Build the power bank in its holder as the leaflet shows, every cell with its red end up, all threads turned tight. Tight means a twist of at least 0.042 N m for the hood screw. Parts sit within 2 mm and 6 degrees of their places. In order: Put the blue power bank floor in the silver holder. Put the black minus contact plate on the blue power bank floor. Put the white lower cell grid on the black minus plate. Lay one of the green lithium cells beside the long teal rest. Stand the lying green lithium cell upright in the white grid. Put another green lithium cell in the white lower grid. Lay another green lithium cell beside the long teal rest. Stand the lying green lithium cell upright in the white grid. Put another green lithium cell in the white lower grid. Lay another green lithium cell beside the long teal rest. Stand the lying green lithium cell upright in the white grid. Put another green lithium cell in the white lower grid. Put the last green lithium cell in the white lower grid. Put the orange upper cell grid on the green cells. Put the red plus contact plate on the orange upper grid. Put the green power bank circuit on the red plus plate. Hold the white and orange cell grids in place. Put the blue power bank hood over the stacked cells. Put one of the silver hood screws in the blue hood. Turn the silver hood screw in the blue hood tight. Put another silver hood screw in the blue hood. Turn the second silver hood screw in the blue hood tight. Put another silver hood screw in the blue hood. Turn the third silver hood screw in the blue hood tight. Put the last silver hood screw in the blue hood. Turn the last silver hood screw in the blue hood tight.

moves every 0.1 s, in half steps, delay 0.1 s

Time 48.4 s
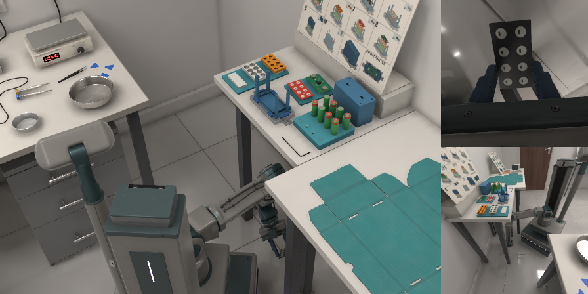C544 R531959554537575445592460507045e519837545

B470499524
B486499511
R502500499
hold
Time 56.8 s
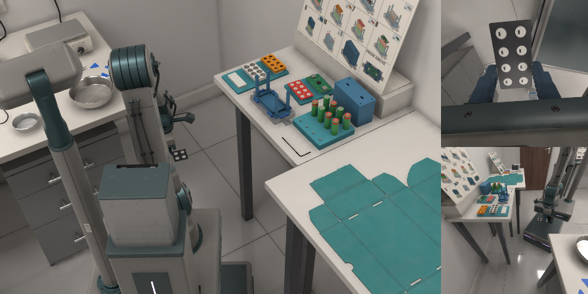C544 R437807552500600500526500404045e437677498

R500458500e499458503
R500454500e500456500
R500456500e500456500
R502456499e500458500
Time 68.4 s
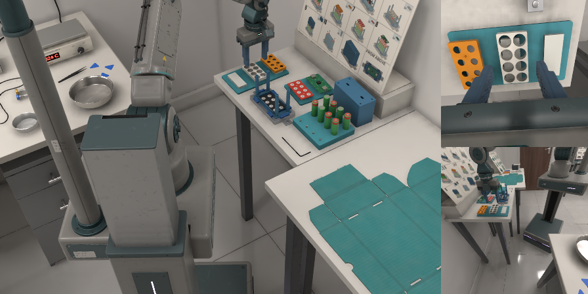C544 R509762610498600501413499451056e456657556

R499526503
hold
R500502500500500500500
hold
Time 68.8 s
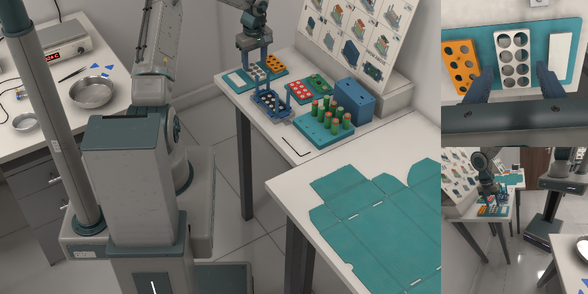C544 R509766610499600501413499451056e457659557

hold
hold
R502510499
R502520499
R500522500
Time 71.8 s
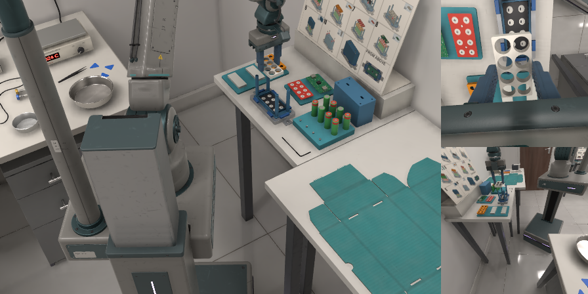C544 R520742574499600501413499451045e458634536

R510512469
R506520480
R504526489
R500530496
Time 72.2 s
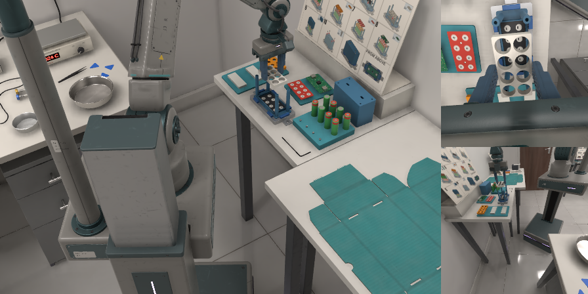C544 R522746570499600501413499451045e460634536

R497540499
R500552500
R501560502
R501566502
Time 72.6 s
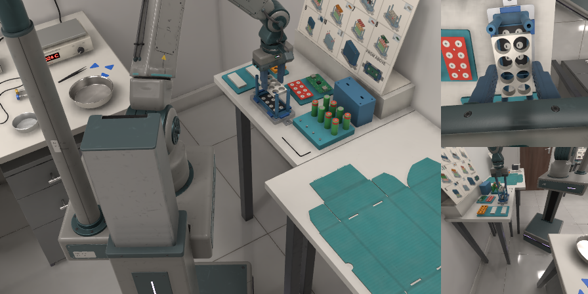C544 R521757570499600500413499451045e463639540

R500558500
R500542500
R498522501
R500508500
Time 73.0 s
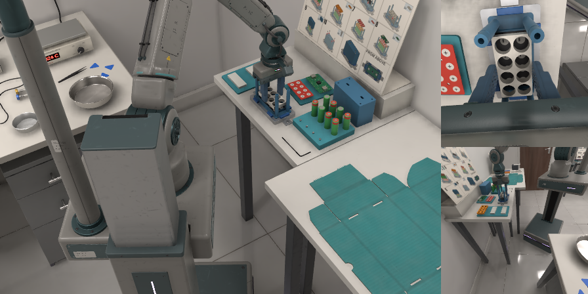C544 R521766570499600501413499451045e466644544

R499502498
hold
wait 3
R498502501
R498506501
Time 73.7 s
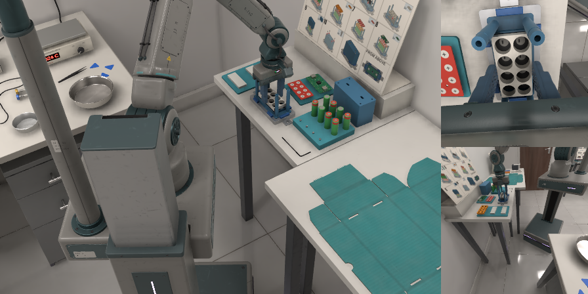C544 R521766570499600501413499451045e466644544

R500510500
R500510500
R500510500
R500508500
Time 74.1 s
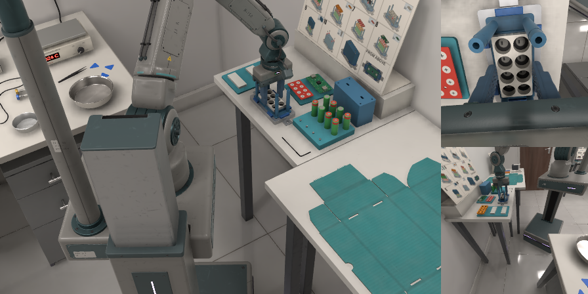C544 R521768570499600501413499451045e467645545

hold
hold
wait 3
R500502500500500500510
R500502500500500500506
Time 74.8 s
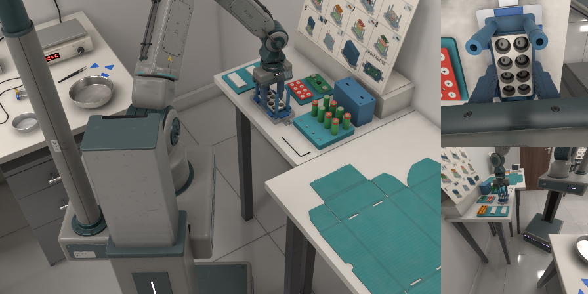C544 R521769570499600501413499451045e467645545

hold
hold
R500496500
R500484500
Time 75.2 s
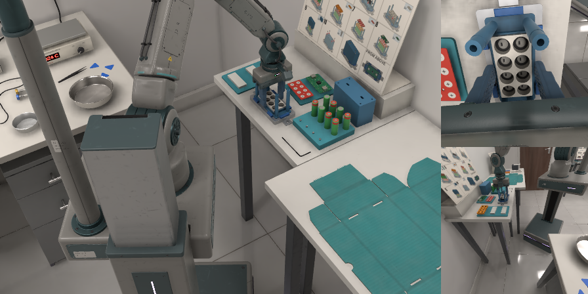C544 R521769570499600501413499451051e467645545

R502470499497498499497
R507450497488496493500
R517434494477492489492
R535426490470488483500
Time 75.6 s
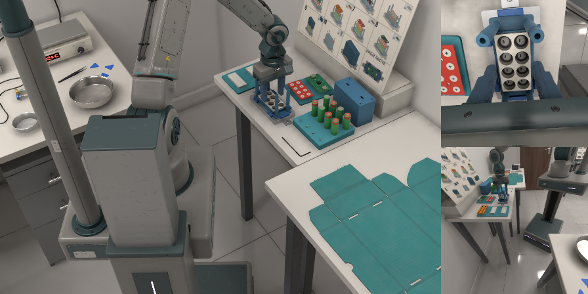C544 R522761569502600495414500450040e460643545

R554428484468488479492
R572440480468488479500
R582452477468488479496
R589470474467488478500
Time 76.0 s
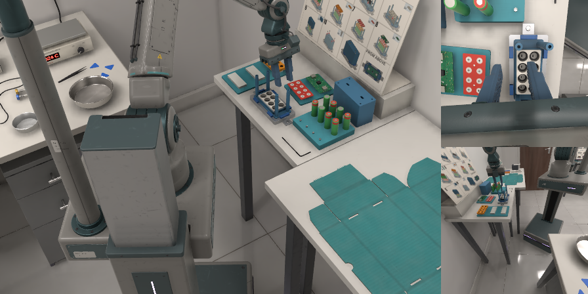C544 R534747566518595475418500442028e456647549

R589484474468488475500
R589504474470486474500
R584522476471486476500
R564540481475488479500
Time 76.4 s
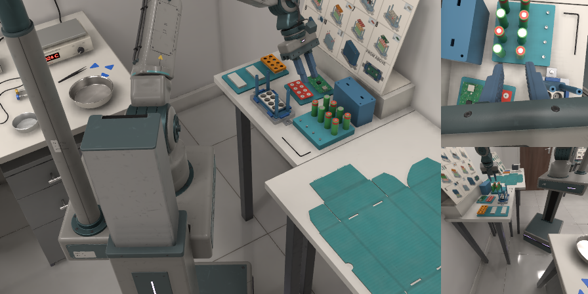C544 R553746561536583458424500435028e458660558

R541550488480492481500
R520544495487494486500
R506534499494496492500
R500518500
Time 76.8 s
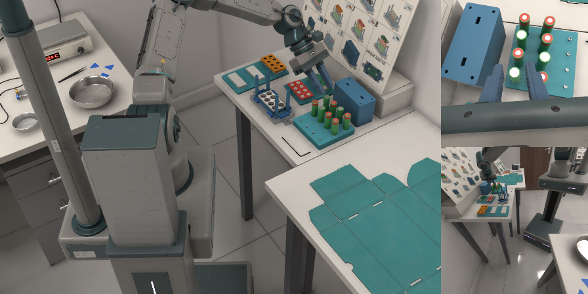C544 R561755559548572450428500431028e458673564

hold
R500500500500500500500
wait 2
R500512500
R502524499
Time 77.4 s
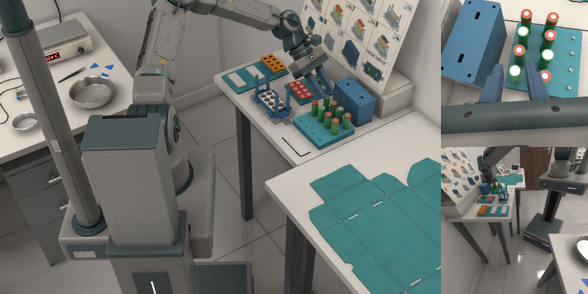C544 R561756559549571450428500430028e458674564

R502530499
R500526500
hold
R500504500
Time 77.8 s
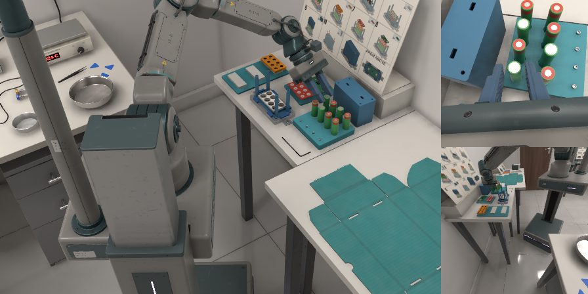C544 R561762559549572450428500431028e459677565

hold
R500500500
R500500500500500500472
hold
hold
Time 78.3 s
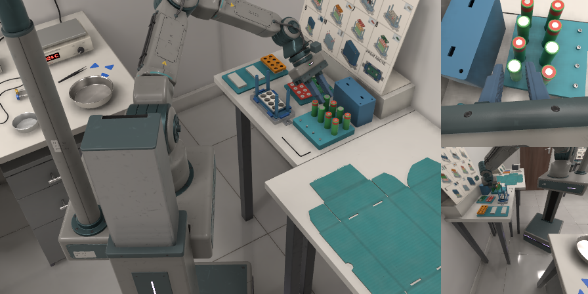C544 R561762559549572450428500431017e459677565

hold
R500498500
R500486500
R500472500
R498462501501498502500
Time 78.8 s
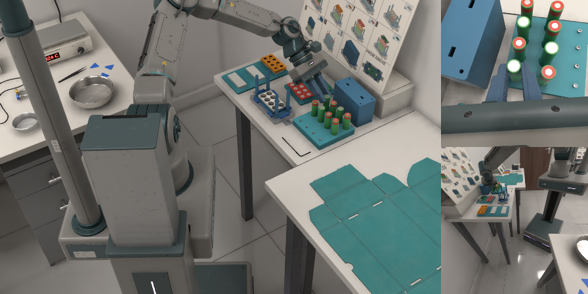C544 R561760559549572450428500431017e458675565

R495460504504498505500
R487468515511498510500
R477478526517496517500
R466488536522496523500
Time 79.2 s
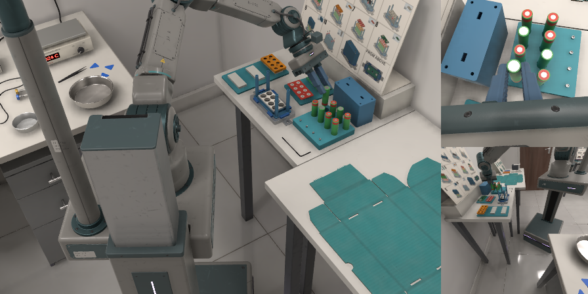C544 R559753561546577455429501429017e459666561

R461494540525494526500
R460498543526494528500
R461500545526494528500
R459502545526494528500
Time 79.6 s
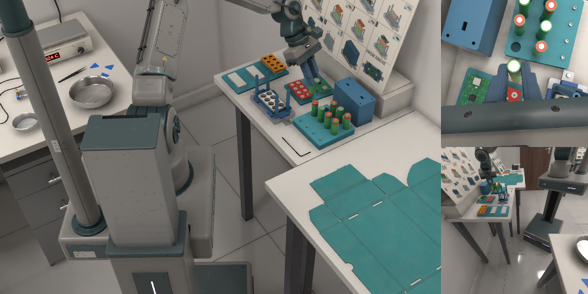C544 R551752570532590471432500426017e463654553

R459504544526494528500
R459504544526494528500
R461506545524494528500
R461506545524494528500
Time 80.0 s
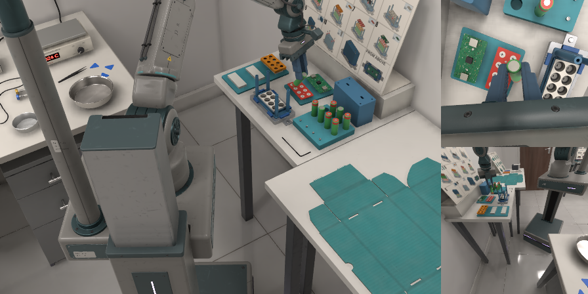C544 R542752579513599489436500423017e470648546

R461508545524494528500
R459508545524494528500
R460510543522494529500
R460514543523494531500
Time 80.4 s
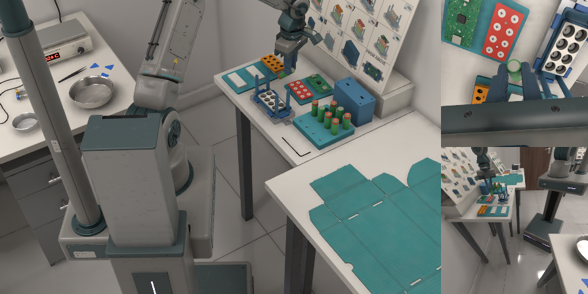C544 R533754588493600506439500421017e478647542

R460514543523494531500
R460516543522494529500
R460518543521494530500
R462520542522494532500
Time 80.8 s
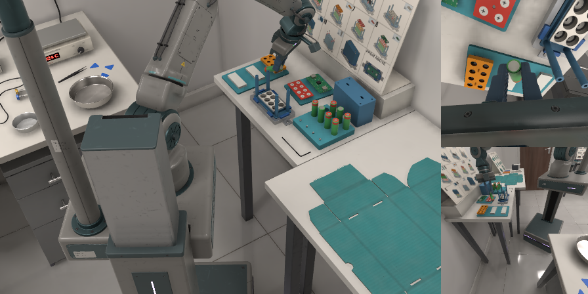C544 R525757597471594520443500418017e487651541

R464522541522494532500
R465526538521496530500
R466530536520496528500
R475532527517496527500
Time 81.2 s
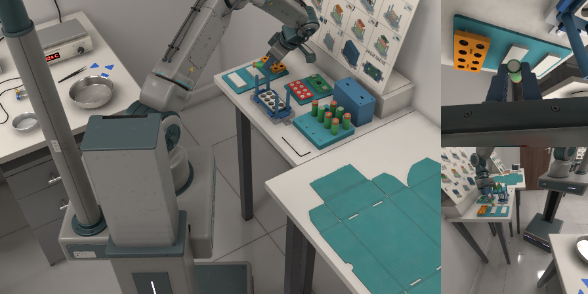C544 R517762605450581531446500416017e497659541

R484530518515496522500
R491528509509498514500
R495522503505498506500
R498512501
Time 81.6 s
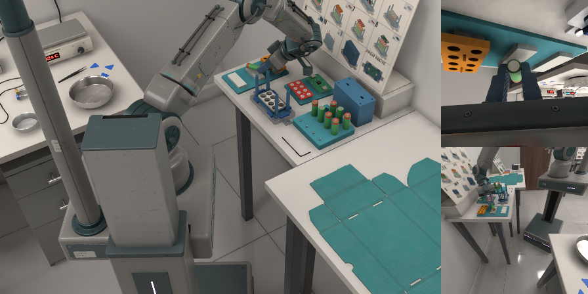C544 R514768609439570536448500414017e503668541

hold
hold
hold
R500500500500500500511
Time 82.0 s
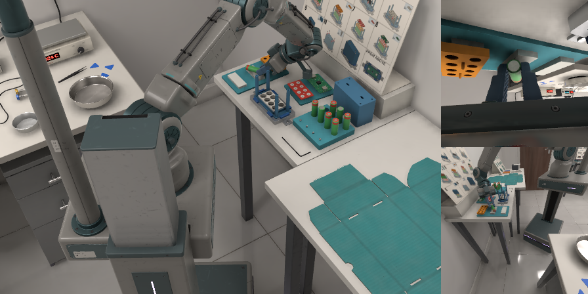C544 R514769609439570537449500414017e503668541

hold
hold
hold
R500500500499500498500
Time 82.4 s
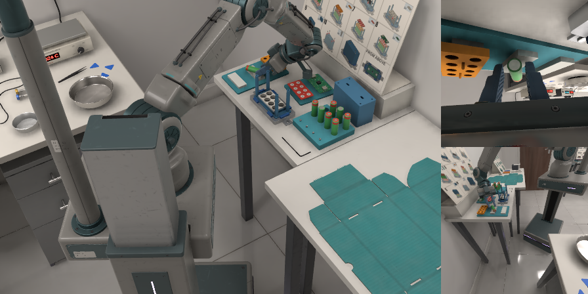C544 R514769609439570537449500414028e503668541

R500500500495500494500
R496500502491500486500
R494500501485500478500e453474522
R495500503482500471500
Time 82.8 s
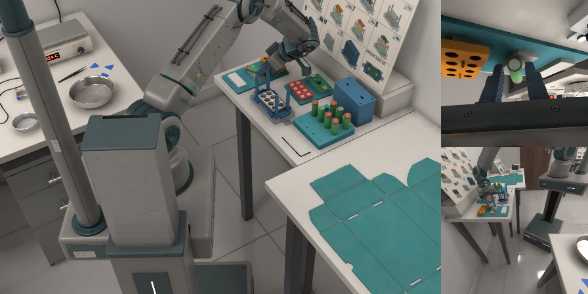C544 R513769609445577532449500414028e498665544

R494498505480500467500
R494498505480500467500
R493498503480500467500
R495498503479500465500
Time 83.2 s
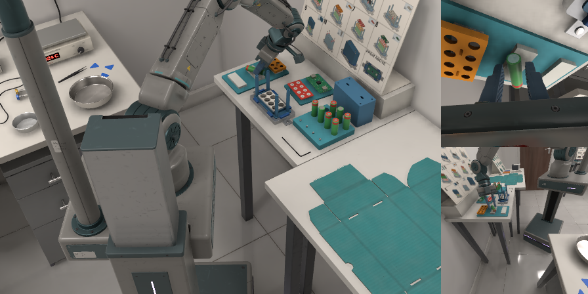C544 R512769610465591521449500414028e484659549

R493500503479500465500
R493500503480500467500
R494500505480500467500
R494500505478500466500
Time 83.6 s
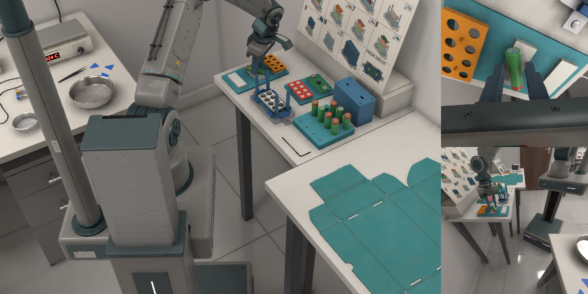C544 R510769610489599507449500414028e469658554

R493500503478500466500
R493500503479500465500
R493500503479500465500
R493500503480500467500
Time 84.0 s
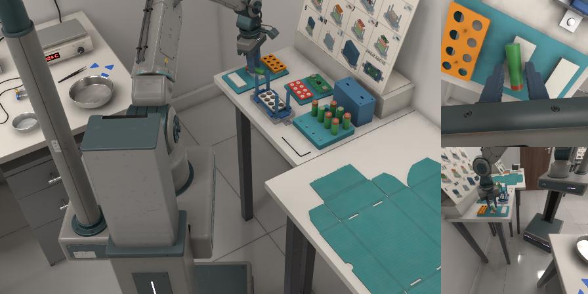C544 R509769611513599492449500414028e452663560

R494500505480500467500
R494500505479500465500
R491502504478500466500
R493502503478500468500
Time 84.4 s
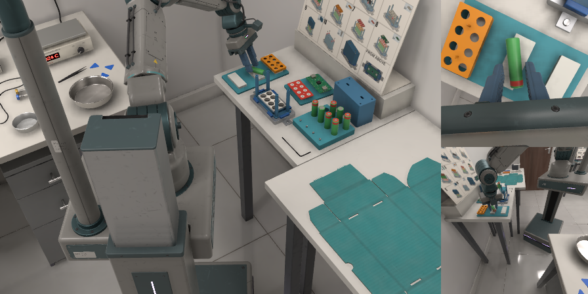C544 R507769612536591478449500414028e437673564

R495500503480500467500
R495500504481500469500
R494500505484500475500
R497500504488500479500
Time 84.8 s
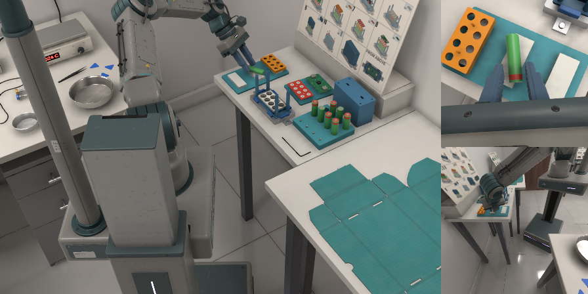C544 R506770613555577467449500414028e428686567

R498500501491500486500
R497502499494500492500
hold
R500500500
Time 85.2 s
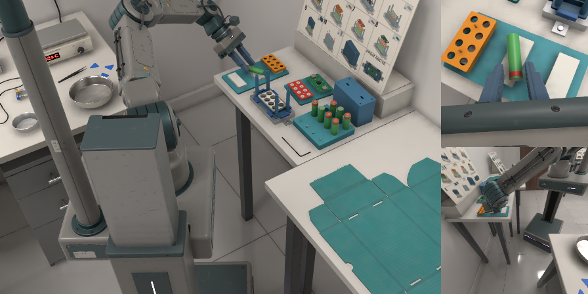C544 R505770613560572464449500414028e426690567

hold
hold
hold
R501502497500498500500
R501504497500498500472
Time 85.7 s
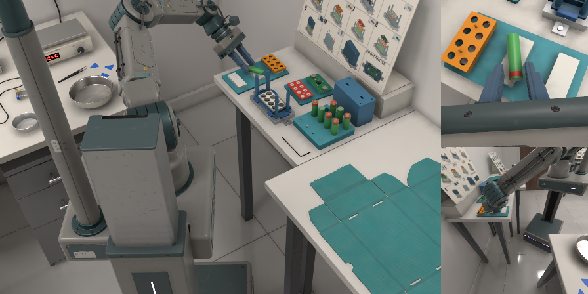C544 R505770613560572464449500414028e426690567

hold
hold
hold
R500498500
R499490498502500504500
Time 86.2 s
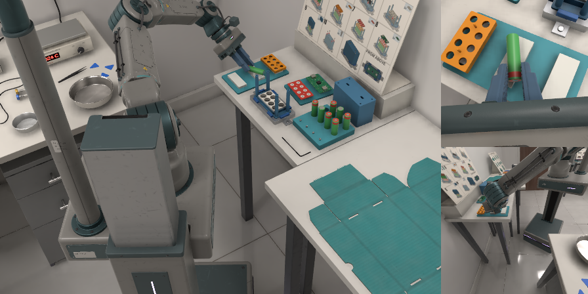C544 R505770613560571465449500414017e426690567

R501478497505502506500
R503468496510506513500
R503462496514508520500
R504458494516510525500
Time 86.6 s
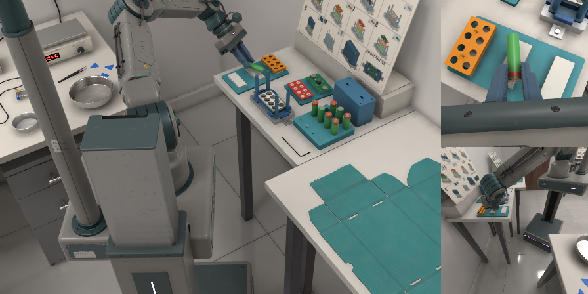C544 R506764612552579468447501415017e429681566

R504454489518512529500
R507454486521512530500
R507454481522512529500
R508456479522512527500
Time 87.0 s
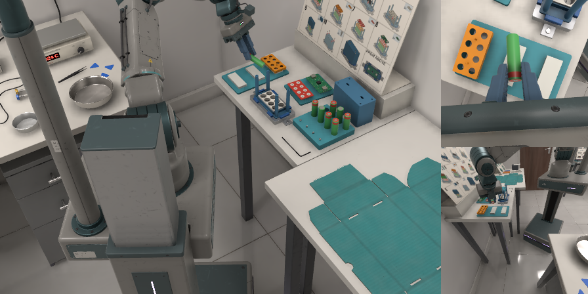C544 R507755610532592476440501420017e438665560

R508458479522512527500
R511460475522512527500
R511462471523512527500
R512464468525512526500
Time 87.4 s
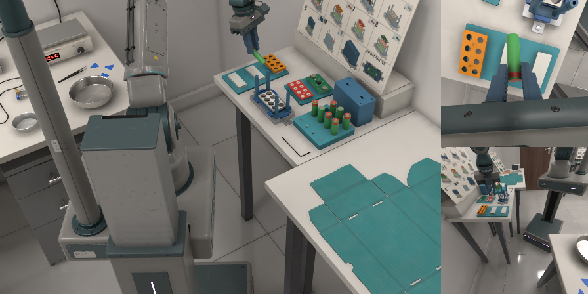C544 R509746605511599490433500426017e448650552

R512466468525512526500
R513468465525512526500
R514470463524512524500
R514472463526512523500
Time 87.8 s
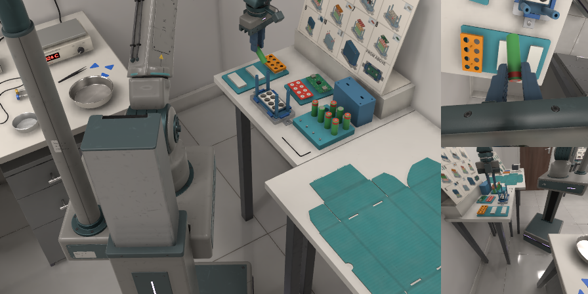C544 R512739598493599508426500432017e457639541

R515476462526512523500
R516480459528512522500
R515484457528512522500
R515488456528512522500
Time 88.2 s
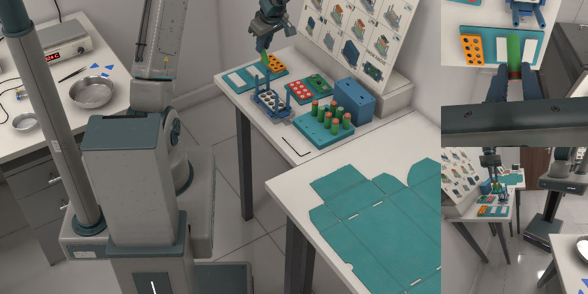C544 R515735589479593529421500439017e467632530

R515494456528512522500
R515504457530512521500
R514514460529512520500
R511526471528512518500
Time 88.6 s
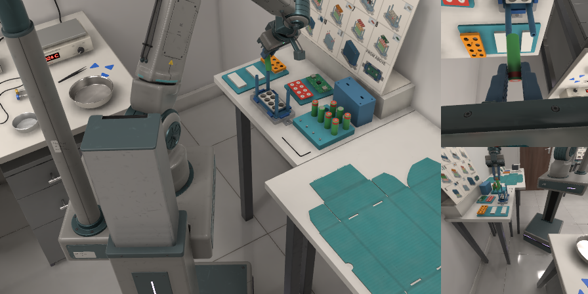C544 R519735580468581549416500447017e477630523

R507532481525510515500e547520500
R502540490518506509500e538526511
R501546497511504506500
R500556500
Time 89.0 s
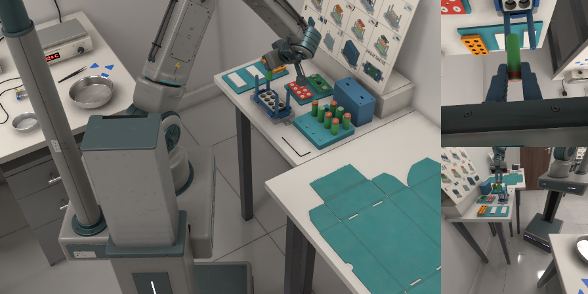C544 R520743578465571562413500451017e485635524

R500560500
R498552501500500500500
R499534498
R499516498
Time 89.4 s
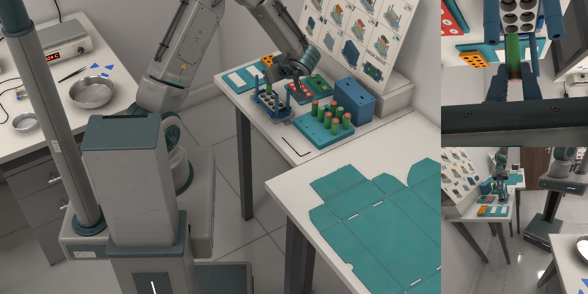C544 R520754578465570562413500451017e491641528

hold
hold
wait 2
R500500500501500502500
R501502502503500501500
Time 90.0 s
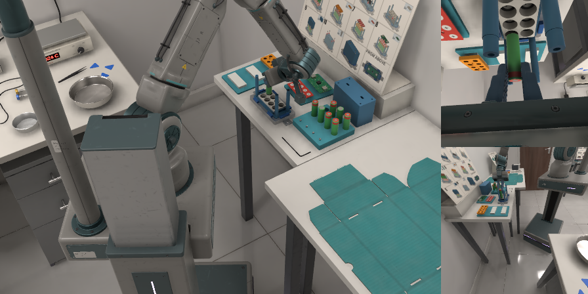C544 R520754578465570563413499451017e491641528

R500508500503500501500
R500510500
R500512500
R500512500
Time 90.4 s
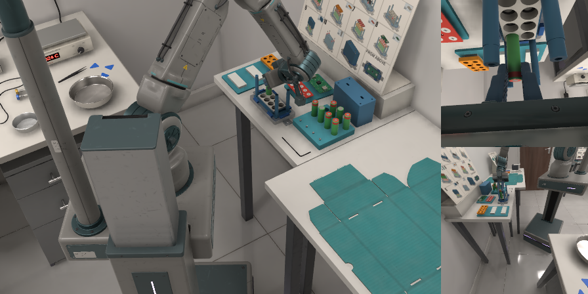C544 R520756578464569563413500451017e492643529

R500510500
R500506500
hold
hold
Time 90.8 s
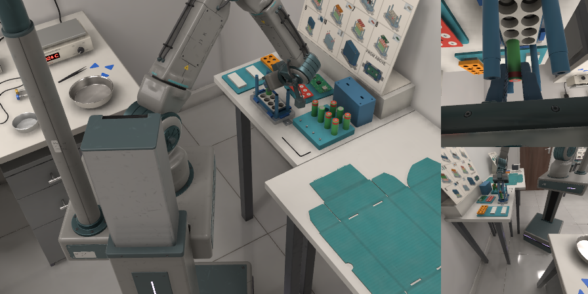C544 R520758578465569563413500452017e493644529

hold
R500500500500500500510
R500500500500500500504
R500498500
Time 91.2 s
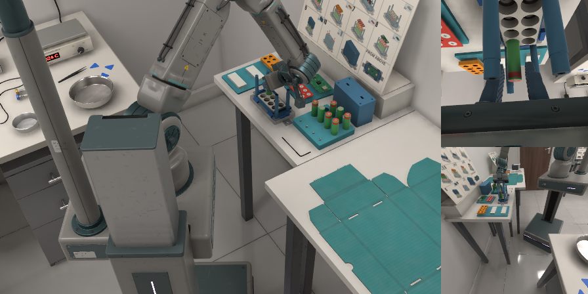C544 R520758578465569563413500452027e493644529

R500488500
R499476498
R499466498500498500500
R502460499497496499500
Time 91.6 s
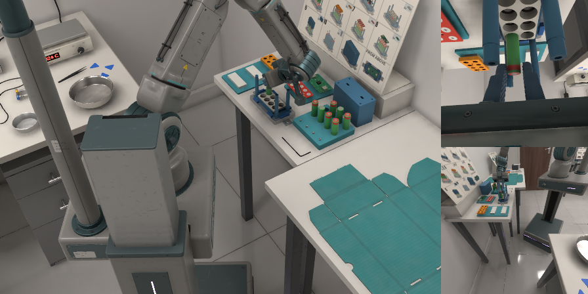C544 R520754578464569563413500451021e491641528

R508466494493490494500
R516476488488482493500
R524486480484476490500
R529492478483472488503
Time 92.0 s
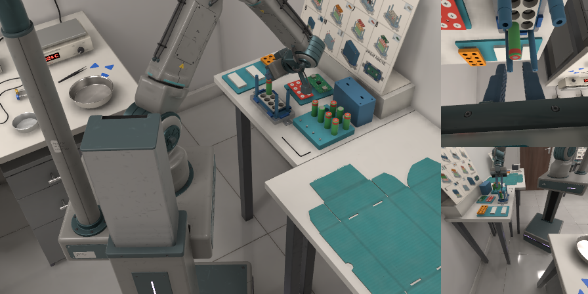C544 R523748575461575553419500441021e488639527

R530494475482470486500
R532496474482470486503
R532498474483470483500
R532500474485470483500
